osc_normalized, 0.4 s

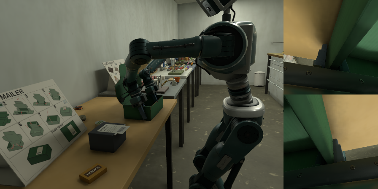R 413 -123 30, -39 0 -92, 1 -100 0, 12. L 416 114 24, -36 0 -93, 1 -100 0, 20. Base. Camera 57 1056 393, 36 -90 -24, -93 -35 -6

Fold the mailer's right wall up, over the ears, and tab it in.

[-0.001, 0.002, -0.058, 0.005, 0.000, -0.008, 0.76, 0.000, 0.000, 0.000, 0.000, 0.000, 0.000, 0.64, 0.000, 0.000, 0.000]
